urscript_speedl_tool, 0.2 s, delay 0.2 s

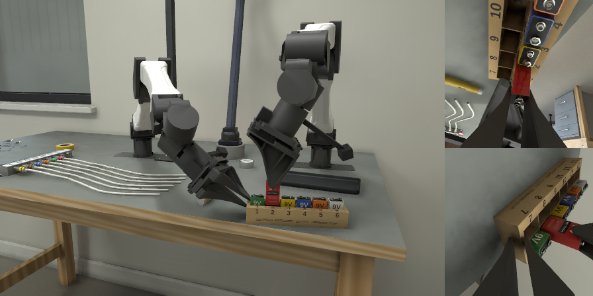R 45 241 645, 73 60 -33, 62 -78 -5, 13. L 99 196 620, -49 87 6, -11 0 -99, 16. Camera 1074, 0 21 98, 100 0 0

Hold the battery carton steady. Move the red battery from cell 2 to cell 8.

speedl(in_tool([0.000, 0.000, 0.000, 0.00, 0.00, 0.00]), a=5) # right
rq_move(214) # right
speedl(in_tool([-0.022, -0.050, -0.003, -0.33, 0.32, 0.23]), a=5) # left
rq_move(234) # left
